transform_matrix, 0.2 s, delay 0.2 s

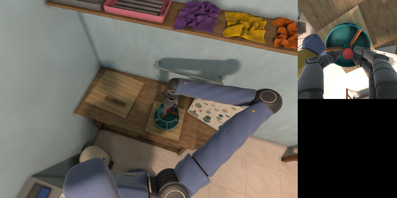R 595 -357 271, 1 0 -100, 55 -83 1, 36, tips 0 -29 177, 15 29 178, -15 29 178. Base. Camera 108 -148 1371, 48 -5 -88, -12 -99 0
matrix: 0.834 0.552 0.013 0.595 0.552 -0.834 0.001 -0.357 0.011 0.007 -1.000 0.271; gripper: 0.036; thumb: 0.000 -0.029 0.177; index: 0.015 0.029 0.178; middle: -0.015 0.029 0.178
base: 0.000 0.000 0.000

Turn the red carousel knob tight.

matrix: 0.851 0.524 0.011 0.595 0.524 -0.852 0.001 -0.357 0.010 0.005 -1.000 0.271; gripper: 0.026; thumb: 0.000 -0.024 0.177; index: 0.015 0.023 0.178; middle: -0.015 0.024 0.178
